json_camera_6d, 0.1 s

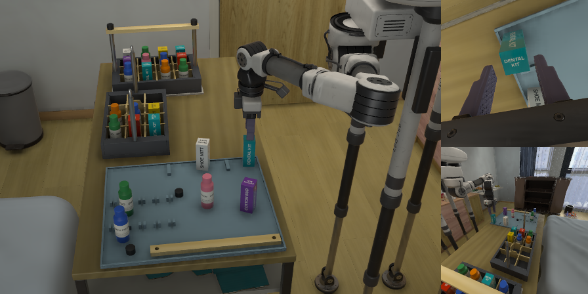R 81 -46 1517, 0 82 58, 1 58 -82, 46. Base. Camera 959, 0 -82 -58
{"arm": {"position": [0.081, -0.046, 1.517], "rotation": [1.000, -0.004, 0.008, 0.009, 0.578, -0.816], "gripper": 0.046}, "base": [0.000, 0.000, 0.000]}

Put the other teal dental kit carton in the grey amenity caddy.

{"arm": {"position": [0.081, -0.044, 1.518], "rotation": [1.000, -0.007, 0.012, 0.014, 0.578, -0.816], "gripper": 0.046}, "base": [0.000, 0.000, 0.000]}
